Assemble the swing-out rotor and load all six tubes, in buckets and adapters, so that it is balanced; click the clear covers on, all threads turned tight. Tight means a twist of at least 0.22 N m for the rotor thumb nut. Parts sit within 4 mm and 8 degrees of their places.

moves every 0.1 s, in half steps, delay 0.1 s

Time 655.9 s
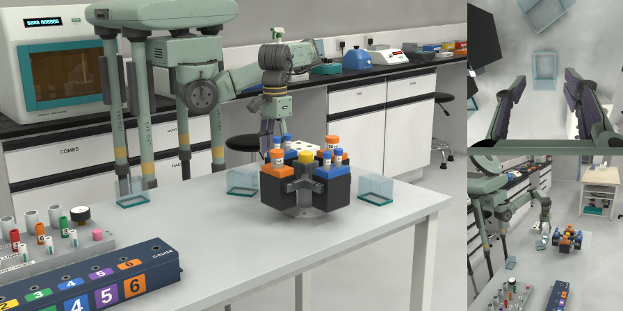C518 R529609589500600500446500584062e559557674

R500542500
R500550500
R500548500
R498528500
hold
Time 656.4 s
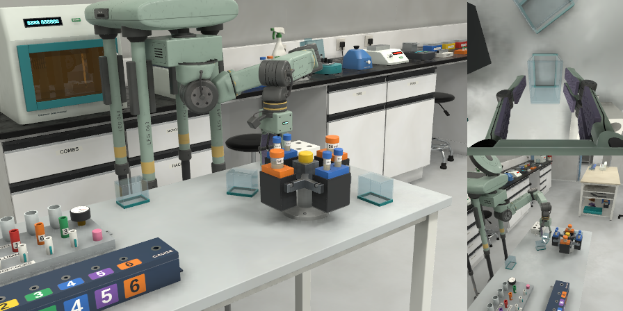C518 R529620589500600500446500584062e560560673

R500500500
R500500500500500500473
hold
R500500500
hold
hold
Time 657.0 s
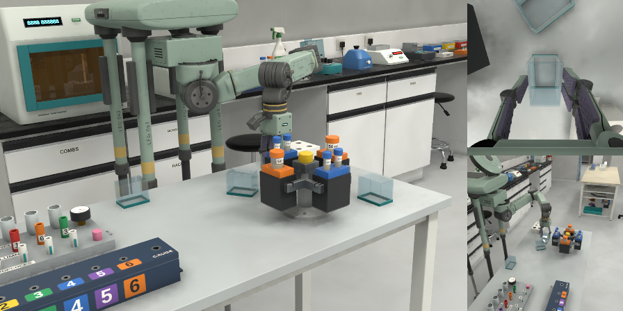C518 R529620588500600500446500584051e560561673

hold
hold
hold
hold
hold
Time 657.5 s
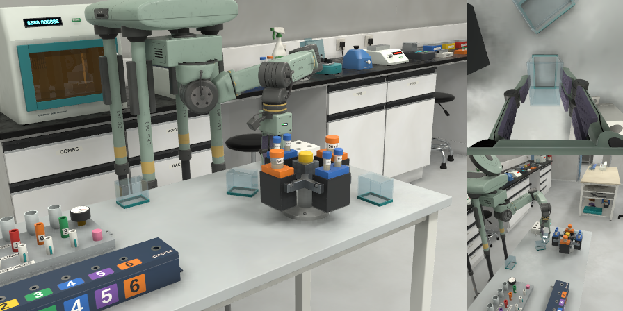C518 R529620588500600500446500584047e560561673

R500474500
R500442500
R500408496
R501384490
R502378476500498498500
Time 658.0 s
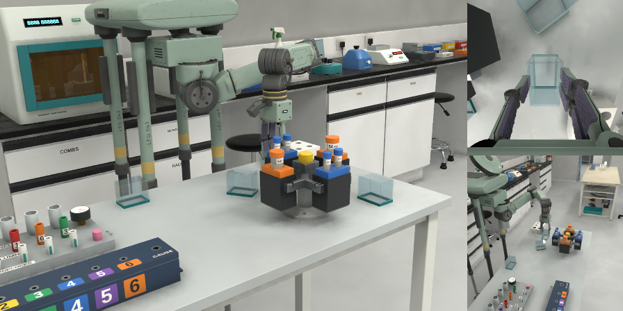C518 R529608588500600500446500584047e559556673

R502378458
R499390436502498500500
R501410416
R503428398500496500500
R503454396
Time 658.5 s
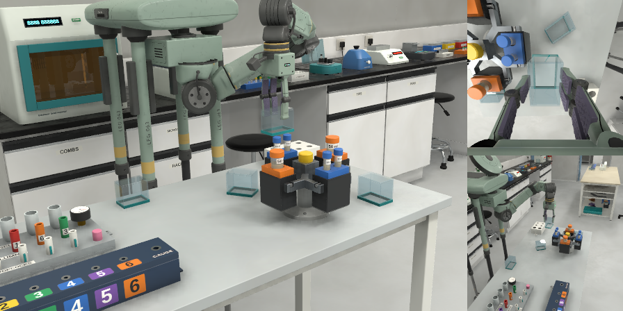C518 R529578575499600501445499583047e554541658

R503492422498498498500
R502522454
R502524480
hold
hold
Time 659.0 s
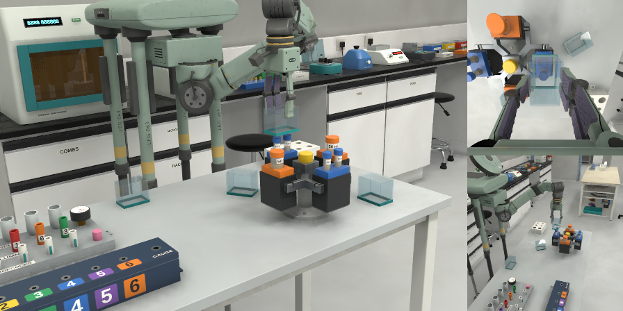C518 R530575558500600501443500582047e551539642

hold
R502516496504500500500
R503532490508502503500
R501540488512502503500
R499538488514500501500
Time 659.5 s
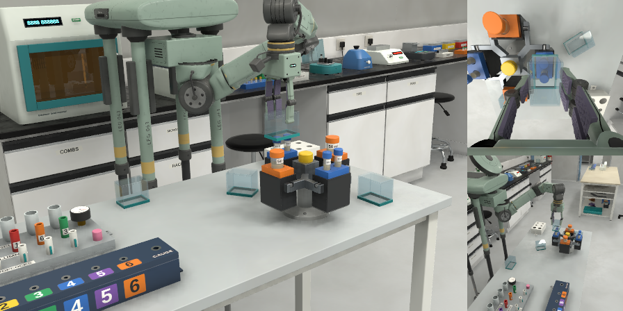C518 R530579557499600503444497583047e551540640

R499530490512500499500
R500522494508500499500
R500512498504500500500
R500506500
R500504502
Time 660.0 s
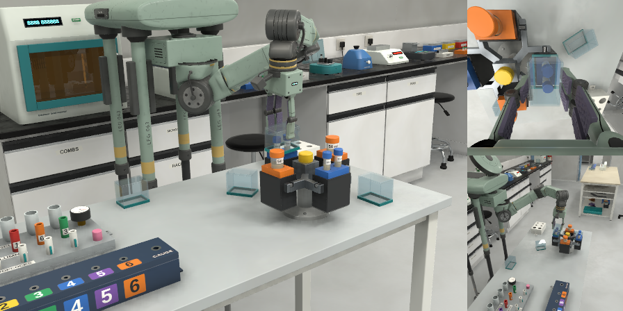C518 R530586554499599513444489582047e551543633

R501502506
R501500506
R500500506
R498502506498500498500
R498504504496500498500
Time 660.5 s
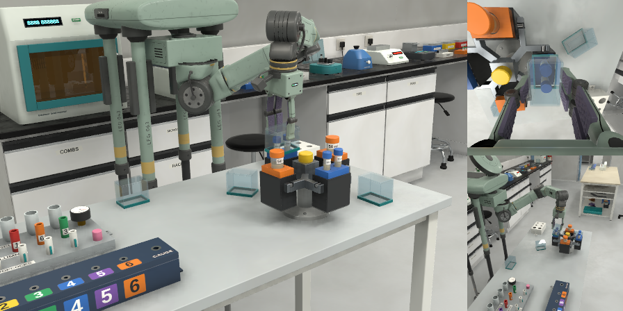C518 R530587556498599513444489582047e551543634

R500506506492500499500
R499508508488500501500
R502506504486500501500
R502506502486500501500
hold
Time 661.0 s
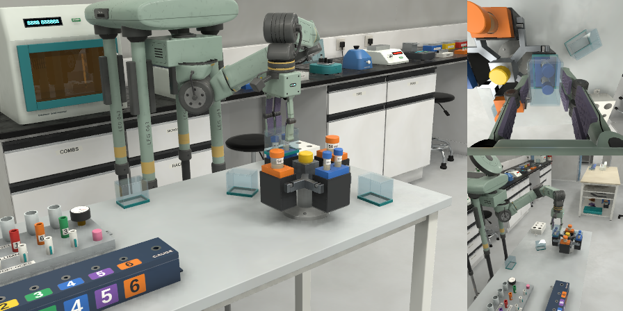C518 R530589557499600504444497583047e553544641

hold
hold
hold
R500506500
R498512500
